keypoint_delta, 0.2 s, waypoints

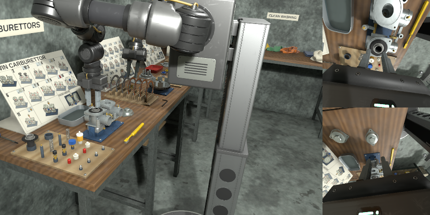R -119 378 1251, -8 94 -33, 97 0 -23, 28. L -249 431 997, 0 100 0, 93 0 -36, 32. Base. Camera 1428, 3 40 92, 100 -6 0

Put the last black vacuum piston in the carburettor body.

R500500499 L465496473500500501500500501 B500500500
